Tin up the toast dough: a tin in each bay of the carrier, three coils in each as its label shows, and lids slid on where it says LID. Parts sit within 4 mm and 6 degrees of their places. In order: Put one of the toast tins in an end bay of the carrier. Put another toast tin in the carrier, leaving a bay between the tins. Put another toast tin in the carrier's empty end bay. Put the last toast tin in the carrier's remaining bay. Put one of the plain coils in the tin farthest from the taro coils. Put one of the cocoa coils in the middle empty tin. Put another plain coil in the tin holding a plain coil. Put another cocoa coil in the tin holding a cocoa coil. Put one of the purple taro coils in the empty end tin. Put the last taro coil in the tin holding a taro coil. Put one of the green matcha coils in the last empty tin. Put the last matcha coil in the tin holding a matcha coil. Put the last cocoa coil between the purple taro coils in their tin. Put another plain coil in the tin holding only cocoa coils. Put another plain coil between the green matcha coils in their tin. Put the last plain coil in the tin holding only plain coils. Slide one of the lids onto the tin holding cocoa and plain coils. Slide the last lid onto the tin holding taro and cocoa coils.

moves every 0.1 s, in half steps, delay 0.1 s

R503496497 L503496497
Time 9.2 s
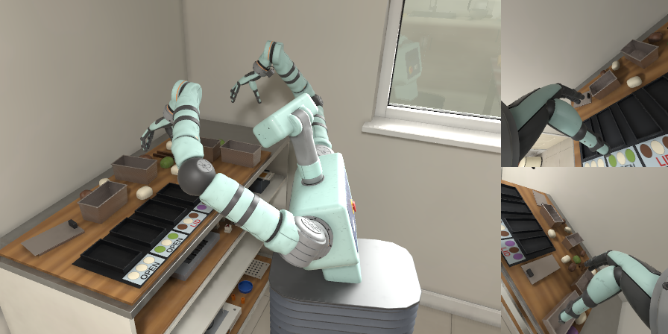C528 R494629621500600500401500516081t513490603i518589604m503590605e559640642 L431638538500600500599500484081t513510603i518411604m503410605e468623466

R505488496 L505488496e506490500
R507472496501500502500e502478499 L507472496501500502500e517464498
R510454496e506462498 L510452496e526446499
R510444494e506450495 L509444495e528442505
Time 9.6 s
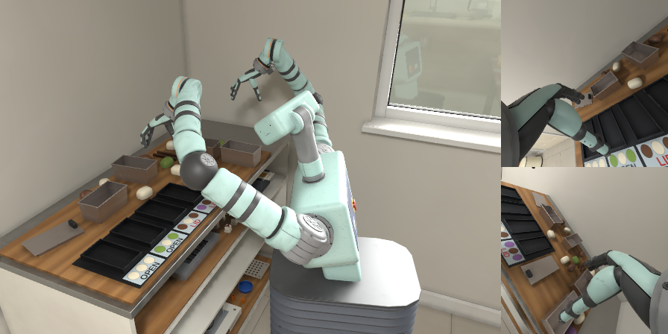C528 R495625621499600501401499516081t513490603i518589604m503590605e559638641 L431634538500600500599500484081t513510603i518411604m503410605e470619466

R506448495e509448495 L505450496e522450507
R500460497500500500500e515452495 L500462497e514460507
R493464498e515452495 L496468498e511464506
R493470498e516454497 L493474498e508468506
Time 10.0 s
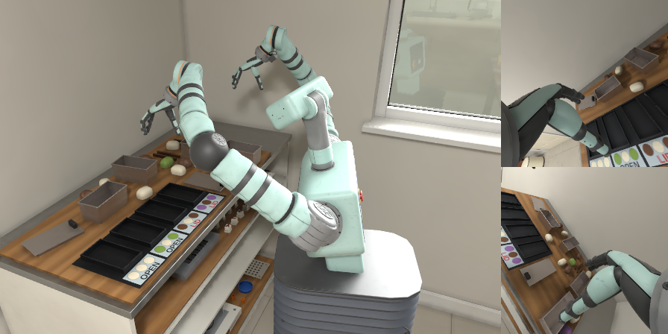C528 R496615621499600500401499516081t513490603i518589604m503590605e562627640 L432623538500600500599500484081t513510603i518411604m503410605e476606466

R496484498e517466498 L494488500e503480503
R499496498500500500500e507486499 L499500498500500500500
Re497498500
hold
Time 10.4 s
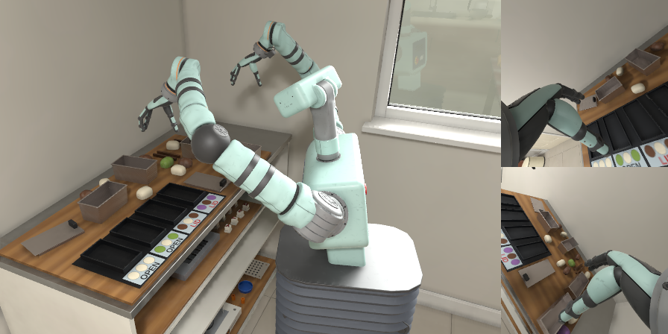C528 R495612621500600500401500516081t513490603i518589604m503590605e565620640 L431622538500600500599500484081t513510603i518411604m503410605e477602467

R502494496500500500500
hold
B500501498
R505496496 B500503492
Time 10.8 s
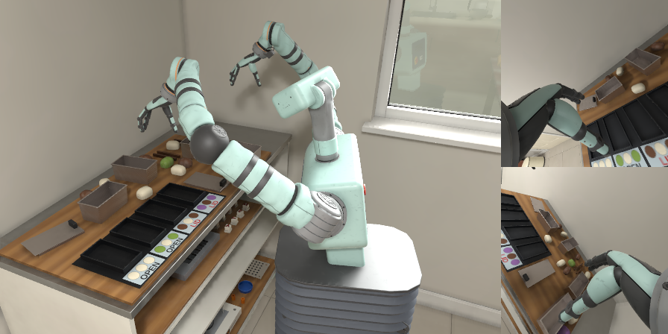C528 R494612621500600500401500516081t513490603i518589604m503590605e564620640 L431622539500600500599500484081t513510603i518411604m503410605e477602467

B500505484
B501508477
B501511470
B501513463
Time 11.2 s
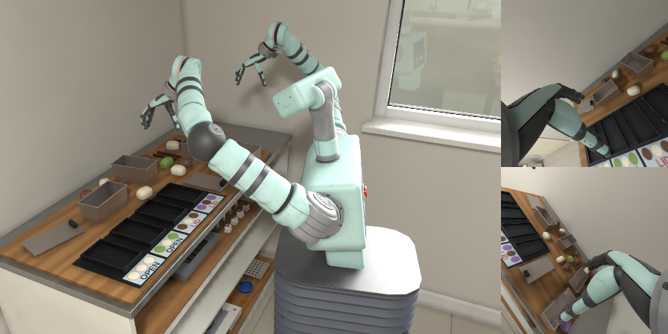C528 R500613623500600500402500522081t513490603i518589604m503590605e570620638 L432622544500600500598500478081t513510603i518411604m503410605e474602469

B501515457
B502517451
B502519445
B503521440
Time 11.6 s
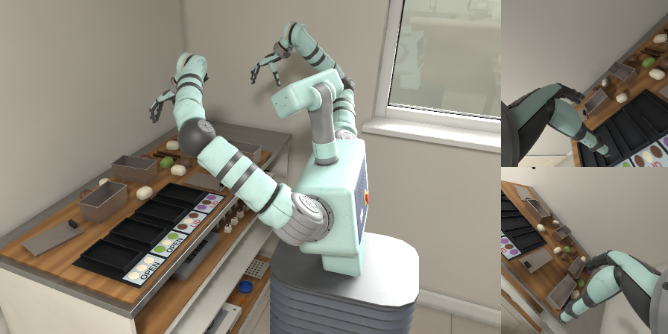C528 R515612624500600500406500535081t513490603i518589604m503590605e585620630 L436621555500600500594500465081t513510603i518411604m503410605e468602475

B503523435
B503524430
B503525426
L502496496 B504526424
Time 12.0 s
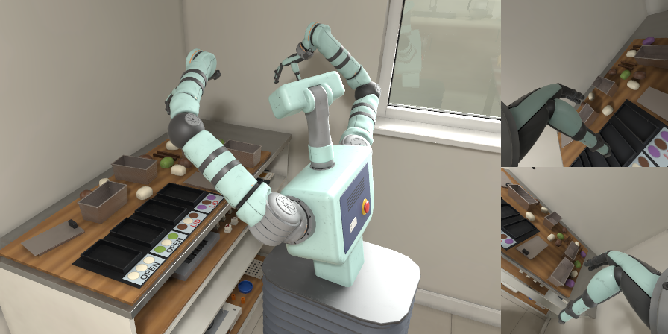C528 R536612623500600500416500554081t513490603i518589604m503590605e605620615 L445622572500600500584500446081t513510603i518411604m503410605e460602486

B504527422
B504528420
B503528418
B503528418
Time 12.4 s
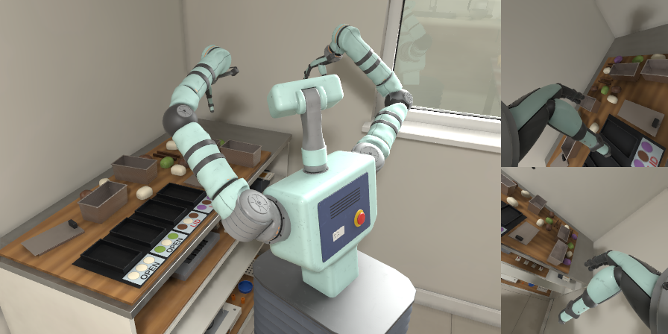C528 R561612616500600500431500573081t513490603i518589604m503590605e625620591 L460622588500600500569500427081t513510603i518411604m503410605e453602502

B504528418
B504528419
B504528421
B504527423
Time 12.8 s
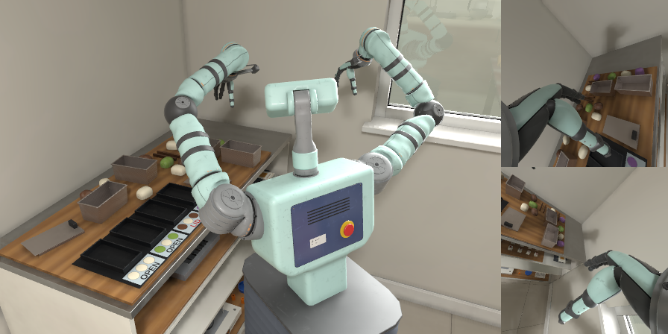C528 R583612602500600500452500587081t513490603i518589604m503590605e640620563 L479622601500600500548500413081t513510603i518411604m503410605e451602519

B503526426
B503524429
B503523433
B503522438
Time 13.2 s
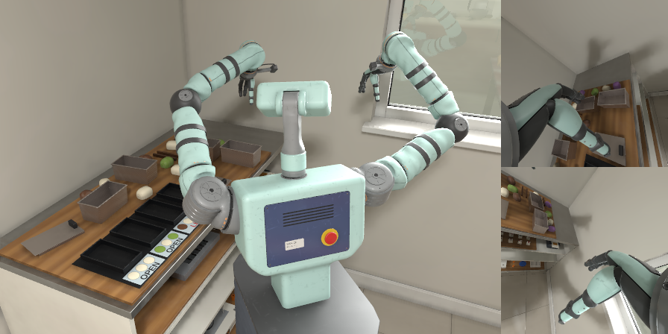C528 R600612586500600500472500596081t513490603i518589604m503590605e646620534 L498621608500600500527500404081t513510603i518411604m503410605e452602534

B502520443
B502518449
B502516455
B501513461
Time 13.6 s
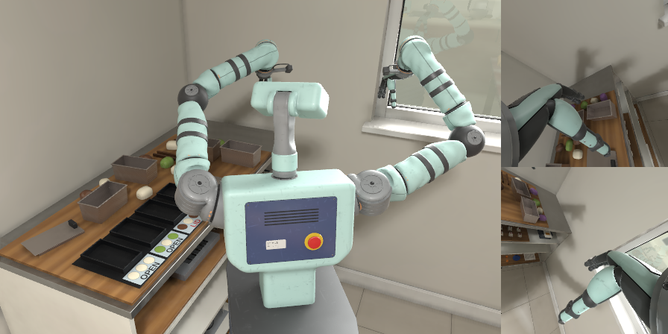C528 R610612571500600500489500599081t513490603i518589604m503590605e647620511 L513622610500600500511500401081t513510603i518411604m503410605e456602546

B501511467
B501509474
B501506482
B500504489
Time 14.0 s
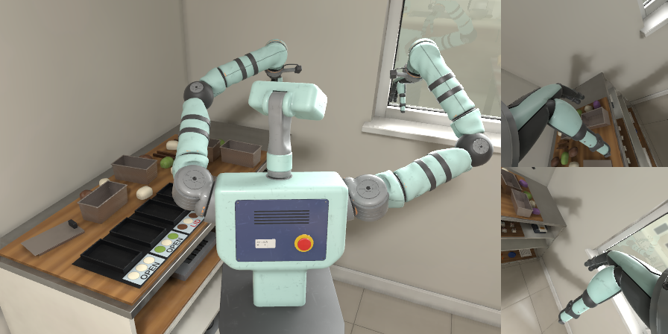C528 R614612562500600500499500600081t513490603i518589604m503590605e645620497 L522621611500600500501500400081t513510603i518411604m503410605e459602553

hold
hold
hold
hold
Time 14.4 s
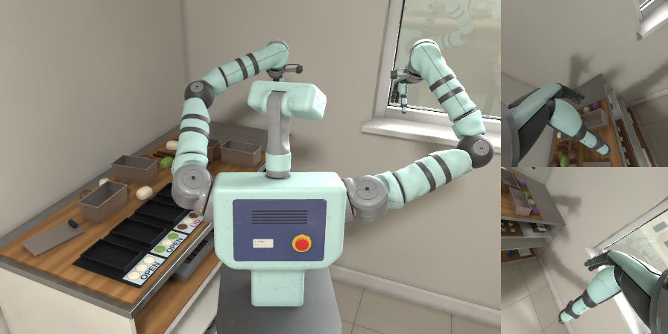C528 R615612561500600500500500600081t513490603i518589604m503590605e645620495 L523621611500600500500500400081t513510603i518411604m503410605e460602554

hold
hold
hold
Lt500503499i500496498m500498499
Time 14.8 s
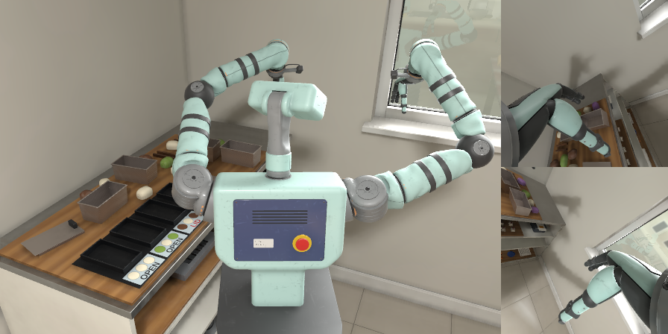C528 R615612561500600500500500600081t513490603i518589604m503590605e644620495 L523622611500600500500500400081t513510603i518411604m503410605e459602554

Lt500510495i500488494m500492496
Lt499516491i500483489m500485491
Lt499517488i500482487m500484489
Li500487489
Lt499506493m500492493
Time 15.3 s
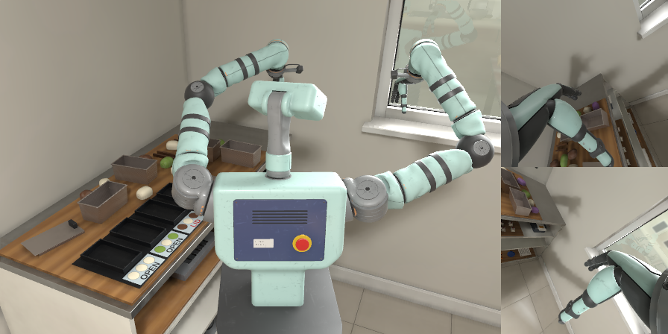C528 R615612561500600500500500600081t513490603i518589604m503590605e645620495 L523621611500600500500500400081t512525596i518397597m503397598e459602554

Lt499503497
Lt500501498
L494498502t502498502i500504503m500504503
L483498517503504503500t502492506i500509507m500510508
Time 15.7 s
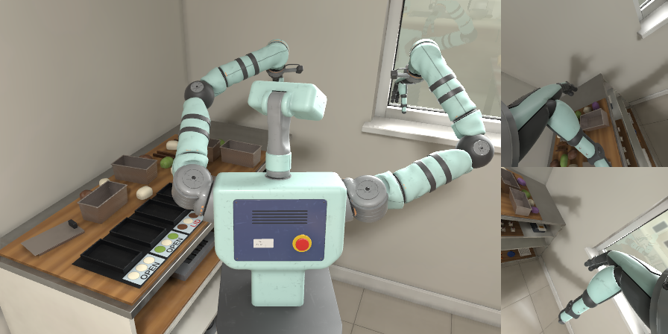C528 R615612561500600500500500600081t513490603i518589604m503590605e645620495 L523622611500600500500500400081t511531589i518390590m503390591e459602554

L468498536508508506500t501491509i500507506m500507506
L452504555511512509500t500497502i500501500m500499499
L441510570512514511500t500503498i500501501m500502501
L437518576515516511500t500501498i500504503m500504503
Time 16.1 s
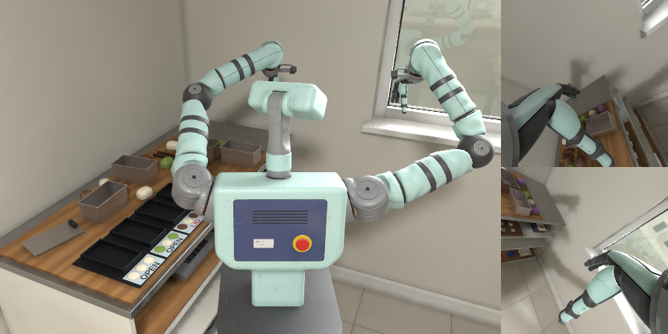C528 R615612561500600500500500600081t513490603i518589604m503590605e644620495 L517622619496600505494505400081t513523597i518397596m503397597e457605556

L437528576518516511500i500504503
L440538574518516511500t500497502i500504503
L443548568518516511500t500497502
L449562563518516511500t500497502
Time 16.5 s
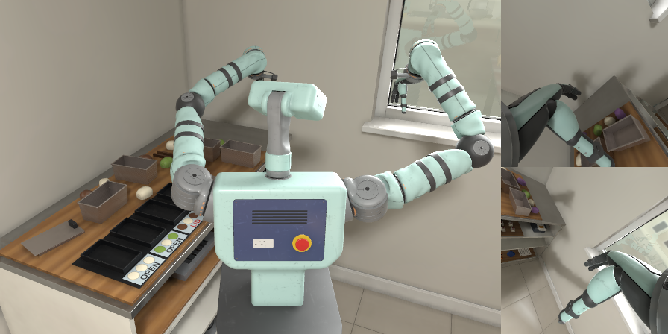C528 R615612561500600500500500600081t513490603i518589604m503590605e645620495 L503629637488598517481515403081t513524595i518401598m503400599e450614560

L454572556518514508500t500497502
L460582545517512507500t500498501i500503501m500502501
L465590536515512505500t500500501i500500499m500501500e464554507
L474598528512510505500t500500501i500499499
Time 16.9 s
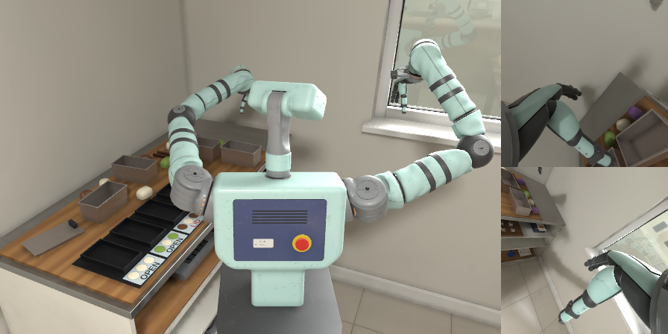C528 R615612561500600500500500600081t513490603i518589604m503590605e645620495 L493645650484594531469525408081t513520598i518402599m503401600e442626563

L480600520512508505500i500498499
L486598512511508504500t500499500m500499500
L491590505508506501500
L494570500506504500500
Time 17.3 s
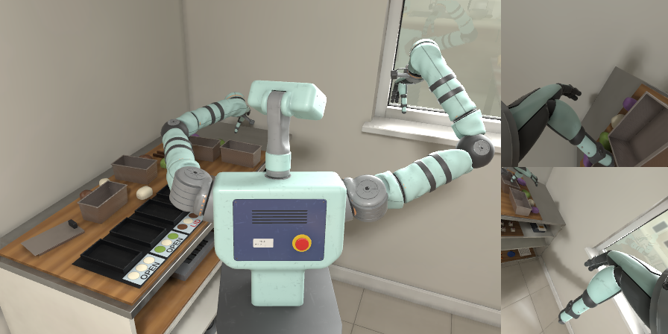C528 R615612561500600500500500600081t513490603i518589604m503590605e645620495 L489667656483590540462532413081t513520599i518401598m503401600e436639564

L496548498504504502500
L497524497
hold
hold
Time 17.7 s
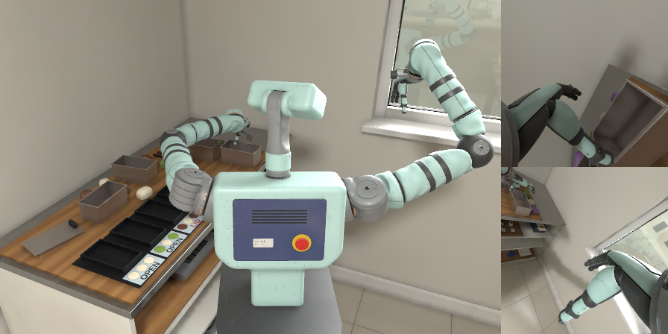C528 R615612561500600500500500600081t513490603i518589604m503590605e645620495 L488679657483588544459534415081t513519598i518401598m503401600e434646564

hold
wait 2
L496494495
hold
hold
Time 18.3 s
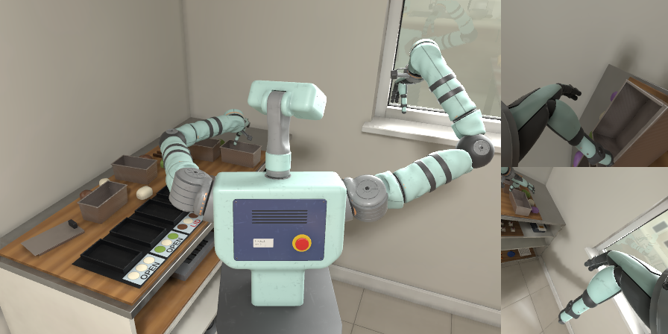C528 R615612561500600500500500600081t513490603i518589604m503590605e645620495 L488679656483588544459534415081t513519598i518401598m503401600e434645564

hold
L496514498
L496534498500498500500e505516503
L497548500e508522503
L499552498e507530502
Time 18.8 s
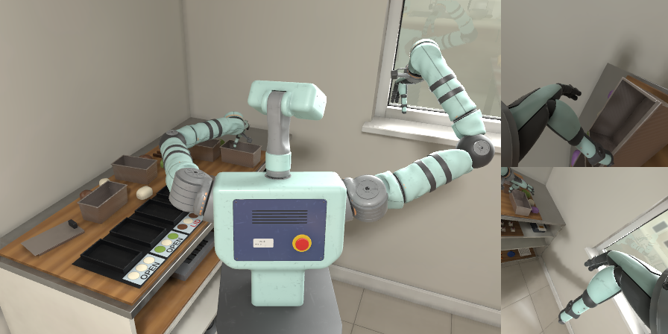C528 R615612561500600500500500600081t513490603i518589604m503590605e645620495 L488683656483588543460534415081t513519598i518401598m503401600e434647564

L497548497e506530500
L497542497e506526500
L497532497
L500524497
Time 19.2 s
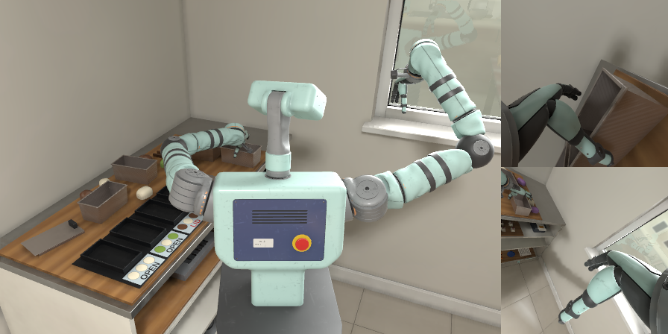C528 R615612561500600500500500600081t513490603i518589604m503590605e645620495 L487694657483588543460534415081t513519598i518401598m503401600e434653564

L500512497
hold
hold
hold
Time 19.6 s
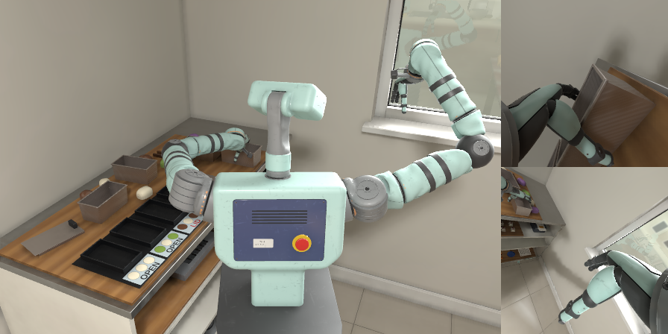C528 R615612561500600500500500600081t513490603i518589604m503590605e645620495 L488698656483588543460534415081t513520598i518401598m503401600e435655564

Lt500496503i500504503m500505503
hold
Lt500499500i501500500m500505503
Lt500502498i500500499m500505503
Lt500498501i500505502m500501500
